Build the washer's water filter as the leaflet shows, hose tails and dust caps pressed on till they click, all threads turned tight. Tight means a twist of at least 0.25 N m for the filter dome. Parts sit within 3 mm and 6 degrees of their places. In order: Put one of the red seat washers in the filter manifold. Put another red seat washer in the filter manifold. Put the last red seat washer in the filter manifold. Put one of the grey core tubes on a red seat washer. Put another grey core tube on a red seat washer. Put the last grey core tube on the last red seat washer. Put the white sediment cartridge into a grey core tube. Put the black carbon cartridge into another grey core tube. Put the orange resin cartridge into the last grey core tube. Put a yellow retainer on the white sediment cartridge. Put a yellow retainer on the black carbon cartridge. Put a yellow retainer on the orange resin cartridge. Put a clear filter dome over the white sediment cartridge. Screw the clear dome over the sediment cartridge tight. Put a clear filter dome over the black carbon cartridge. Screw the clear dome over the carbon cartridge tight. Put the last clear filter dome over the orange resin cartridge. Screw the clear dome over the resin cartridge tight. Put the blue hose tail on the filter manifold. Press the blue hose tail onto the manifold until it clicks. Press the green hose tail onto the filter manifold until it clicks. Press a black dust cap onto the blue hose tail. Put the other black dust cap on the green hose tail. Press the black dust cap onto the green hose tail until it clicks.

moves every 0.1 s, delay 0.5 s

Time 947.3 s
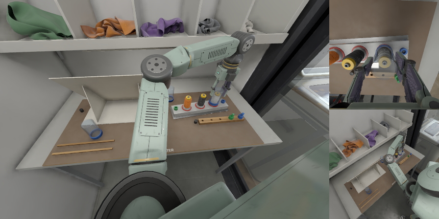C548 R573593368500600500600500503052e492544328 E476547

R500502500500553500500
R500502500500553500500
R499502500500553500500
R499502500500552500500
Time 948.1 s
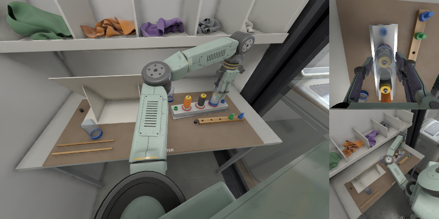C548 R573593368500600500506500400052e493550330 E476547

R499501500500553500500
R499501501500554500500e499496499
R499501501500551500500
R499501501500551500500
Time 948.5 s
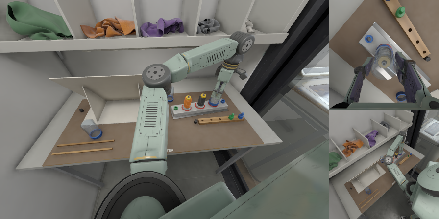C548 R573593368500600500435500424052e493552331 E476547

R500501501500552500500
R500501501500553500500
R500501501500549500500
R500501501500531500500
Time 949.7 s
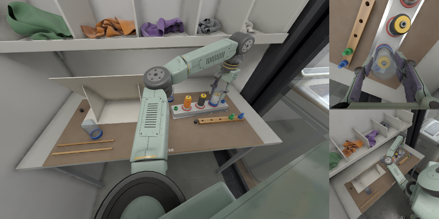C548 R573594368500600500444500583052e493555331 E476547

R500499500500450500500
R500500500500448500500
R500500500500448500500
R500500500500450500500
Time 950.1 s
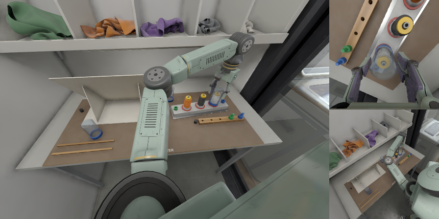C548 R572594368500600500432500574063e493554331 E476547

R500500500500450500500
R500500500500449500500
R500500500500448500500
R500500500500448500500
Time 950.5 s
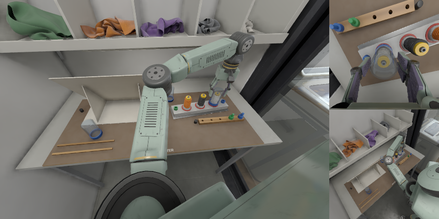C548 R572594368500600500400500507062e493552331 E476547

R500500500500450500500
R500500500500449500500
R500500500500448500500
R500500500500449500500
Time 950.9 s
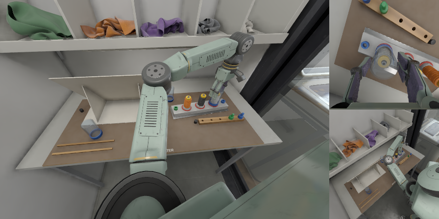C548 R572594368500600500422500437062e493550330 E476547

R500500500500449500500
R500500500500449501500
R500500500500449500500
R500499500500449500500
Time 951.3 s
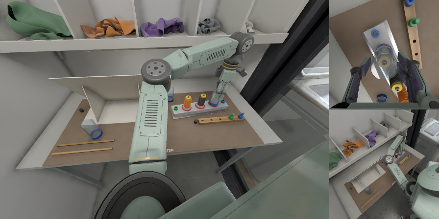C548 R573594368500600500487500401062e492547329 E476547

R500500499500450500500
R500500500500450500500e500496499
R500500500500448500500e500503502
R500500500500449500500
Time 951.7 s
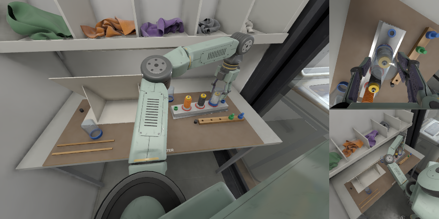C548 R573594368500600500560500420062e493544328 E476547

R500500500500452500485
R500499500500469500500
R500500500500485500500
R500501500500495500500
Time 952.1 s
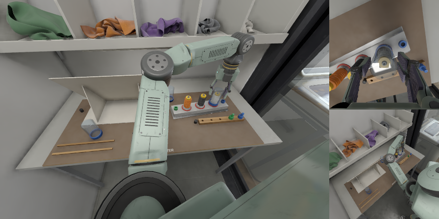C548 R573594368500600500599500483062e493541327 E476547

hold
hold
R500501500500501500494
hold
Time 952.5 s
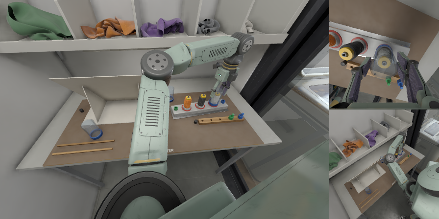C548 R573594368500600500589500546057e493540327 E476547

hold
R500502500500507500500
R500504500500517500500
R500504500500533500500
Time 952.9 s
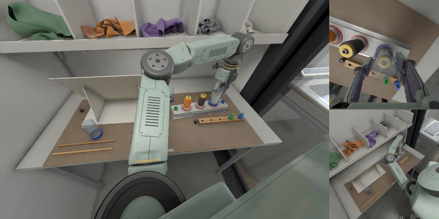C548 R573594368500600500587500550053e493540326 E476547

R500504500500547500500
R500504500500553500500
R500504500500555500500
R500504500500555500500
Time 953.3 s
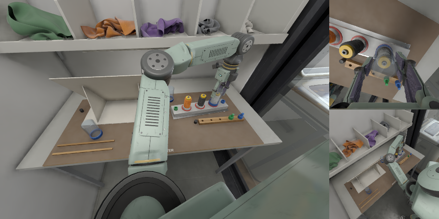C548 R573594368500600500589500546052e493540327 E476547

R500504500500555500500
R500503500500556500500
R500503500500555500500
R500503500500556500500
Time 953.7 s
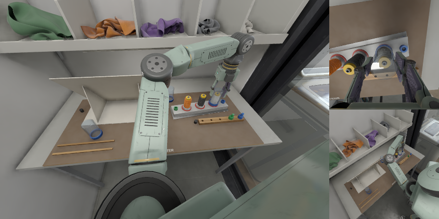C548 R573594368500600500599500488052e492543328 E476547

R500503500500555500500
R500503500500554500500
R500503500500555500500
R500503500500556500500
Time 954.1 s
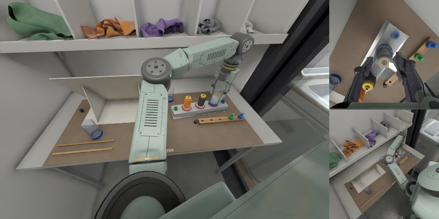C548 R573594368500600500560500420052e492547329 E476547

R500503500500556500500
R500503500500555500500
R500503500500554500500
R500502501500555500500
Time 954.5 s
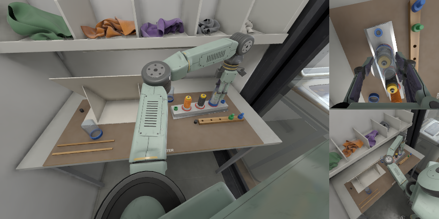C548 R573594368500600500484500401052e492550330 E476547

R500502501500556500500
R500502501500555500500
R500502501500553500500e499497499
R500502501500541500500
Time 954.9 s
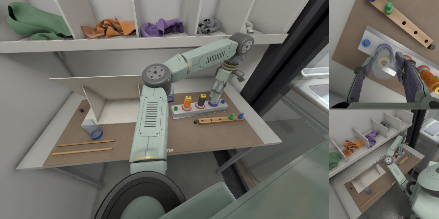C548 R573594368500600500417500444052e493552331 E476547

R500502501500528500500
R500502501500521500500
R500502501500519500500
R500502501500513500500
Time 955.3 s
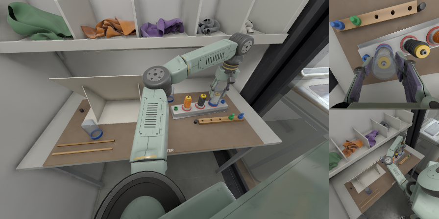C547 R573594368500600500402500522052e493554331 E476547

hold
hold
R500502501500503500511
hold
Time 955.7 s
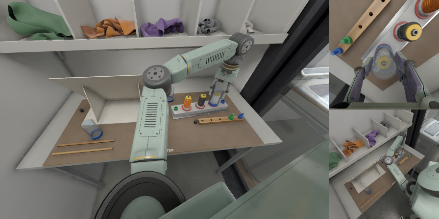C548 R573594368500600500423500564052e493553331 E476547

R500501501500502500500
hold
hold
hold
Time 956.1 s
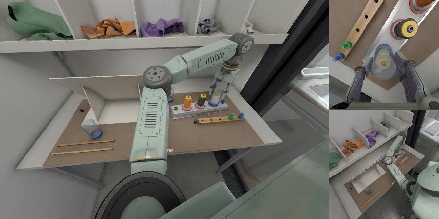C547 R573594368500600500429500571052e493554331 E476547

hold
R500491500
R500481500
R500468498
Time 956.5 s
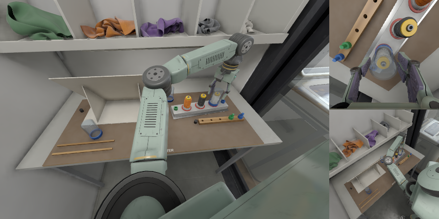C548 R572595368500600500431500572064e493554331 E476547

R499461495502498499500
R494460486507494497500
R489466478511491496505
R484474476512488495500
R481484480512488494500
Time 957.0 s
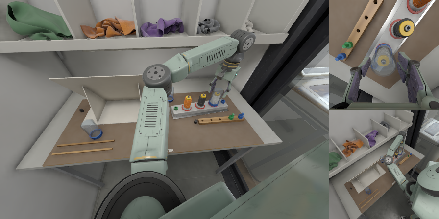C548 R572591368500600500431500572064e493552330 E476547

R473493488512488493500
R466501496511488492500
R458509505510488492500
R454515511509488492500
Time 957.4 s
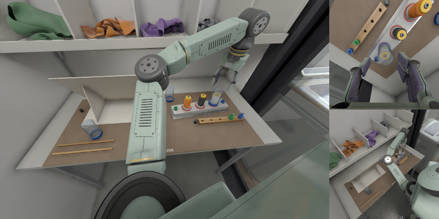C548 R570574362503599510425496566065e487542327 E476547

R452517515510489492500
R450518516511488493500
R451517515512488494500
R453517513512488495500
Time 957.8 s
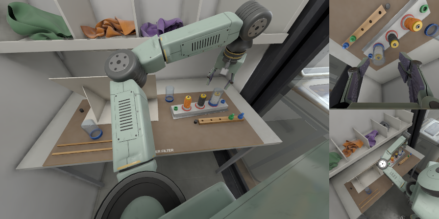C548 R559570357510595529414493551069e468539323 E476547

R455520509513487497500
R458524506513487498500e469517476
R462533505513488498500e473523479
R467538507512490498500e479526483
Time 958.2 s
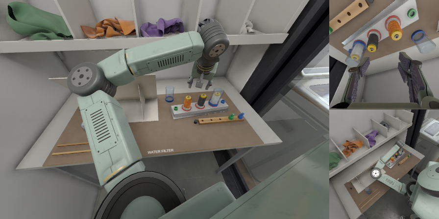C548 R539577363514588546406498534069e444545315 E476547

R476539510511492499500
R483537513509495499500
R491526512506498499500
R495516509503499500500
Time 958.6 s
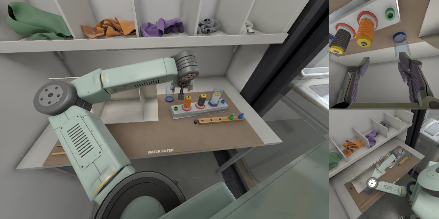C548 R519586367509576564401498515069e427553303 E476547

R498507504
R500503501
hold
hold
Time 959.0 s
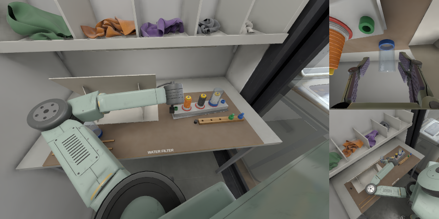C548 R508602371502565576400500503069e420564298 E476547

hold
R500500508
R501500516
R501500522
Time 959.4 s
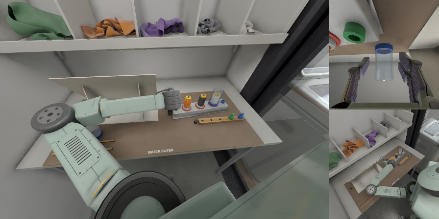C548 R506607373502562578400500503069e419567298 E476547

R500500524
R500500520
R500500514501500500479
R501499508
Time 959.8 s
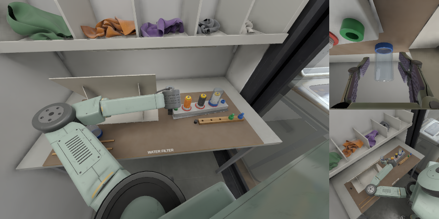C548 R507607376502562578400500503069e420567298 E476547

hold
hold
hold
hold
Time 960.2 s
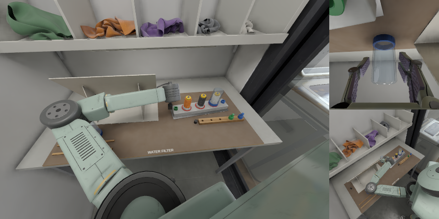C548 R507607385502563578400499502069e422566301 E476547

R501491500500500499494
R505481498e502492501
R516471493500502500500e508486506
R528464488500503501500e514480512
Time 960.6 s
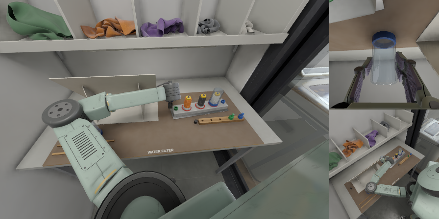C548 R507607386502562578400499503053e423567302 E476547

R535462485500504501500
R538464484500504500500
R539466483500504500500
R541465482500505499500
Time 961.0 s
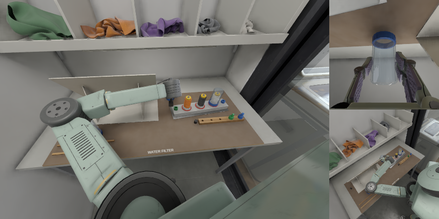C548 R509601385503562578400501503052e423565302 E476547

R543468480500505499500
R543474479500505500500e530482515
R540486479500505500500e530487514
R536497480500504500500e526492513
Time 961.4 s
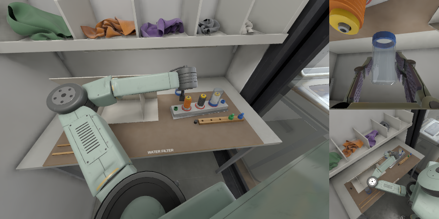C548 R524586379507562578400500509052e431556308 E476547

R526504485501503500500e519497510
R516507491500502500500
R507505497
R502502499
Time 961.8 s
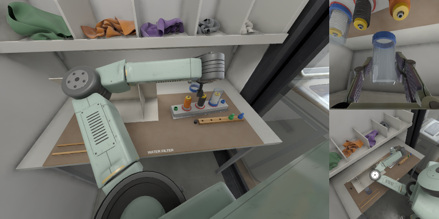C548 R542573370512562577401500516052e443546314 E476547

hold
hold
R500500500
hold
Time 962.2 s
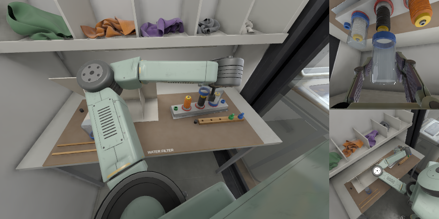C548 R552575364515562577402500519052e452544318 E476547

R500501500
R500506499
R500511498
R501518499
R501522500
R500524500
R499524499
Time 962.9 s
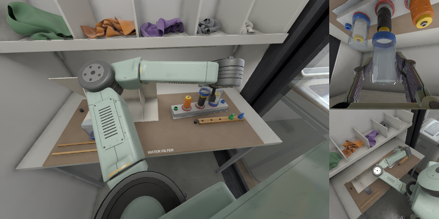C548 R552575364515562577402500520052e453544319 E476547

R500523499e498512504
R500523500e500514505
R500519500
R500513500
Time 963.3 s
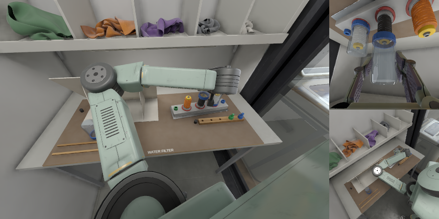C548 R552583364515562577402500520052e453547320 E476547

hold
R500502500
hold
hold
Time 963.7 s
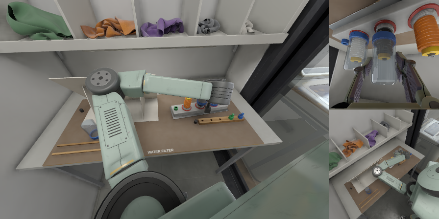C548 R552593364515562577402500520052e453552321 E476547

R500502500500500500512
hold
R500502500
hold
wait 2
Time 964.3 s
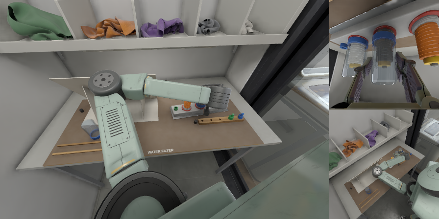C548 R552596364515562577402500520052e453553322 E476547

R500500500498501500500
R500499500496502501500
R500499500494504501500
R500498500492505502500
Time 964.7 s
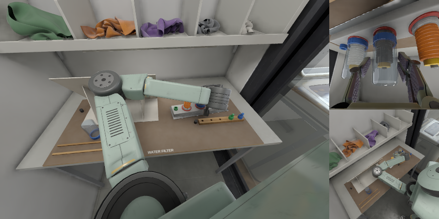C548 R552597364515562577402500520064e453553322 E476547

R500498500491505502500
R500498500490505503500
R500499500490506503500
R501498500491506503500
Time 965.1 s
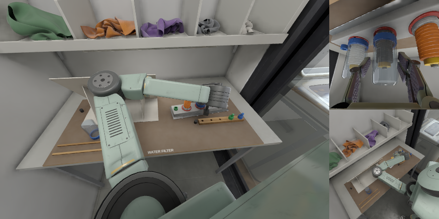C548 R552596364516564575402500521064e452553322 E476547

R500499500491506503500
R500498500491505503500
R500499500490505503500
R501498500491506504500
